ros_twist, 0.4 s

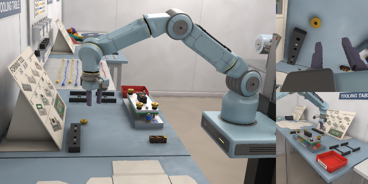R 701 65 89, 0 0 -100, -78 -63 0, 38. Base. Camera 748 1255 480, -18 -94 -27, -98 17 7

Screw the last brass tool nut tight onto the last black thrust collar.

twist: {linear: {x: 0.067, y: 0.008, z: -0.071}, angular: {x: 0.00, y: 0.00, z: 0.74}}
gripper: {position: 0.038}
cmd_vel: {linear: {x: 0.000, y: 0.000}, angular: {z: 0.000}}
